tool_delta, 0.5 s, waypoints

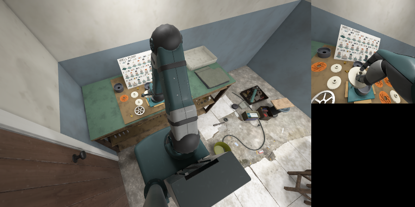R -56 745 537, -35 92 16, 8 -14 99, 7, tips 15 31 124, 15 61 126, 6 44 65. Base. Head -24 60. Camera 983, 0 86 50, 100 0 0

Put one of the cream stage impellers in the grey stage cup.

R447572494494497515493t500508498i501493497m500500500 B500500500
